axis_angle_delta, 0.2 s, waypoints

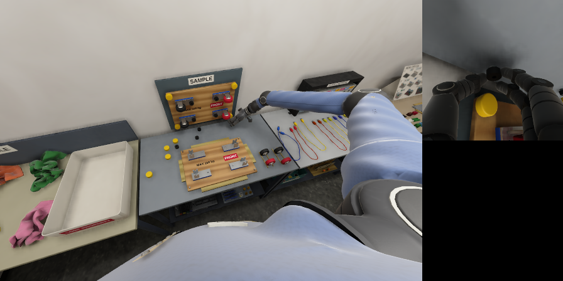R 904 -372 42, 37 42 -83, -68 73 7, 20, tips 0 -21 177, 15 24 179, -15 18 177. Camera 131 -25 865, 60 -13 -79, -22 -98 0

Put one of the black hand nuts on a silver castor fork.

position: -0.8 -1.1 0.9; rotation: -0.55 0.25 0.80 0.3; gripper: 0.5; thumb: 0.0 0.2 -0.1; index: 0.0 -0.5 -0.1; middle: 0.0 0.1 0.0
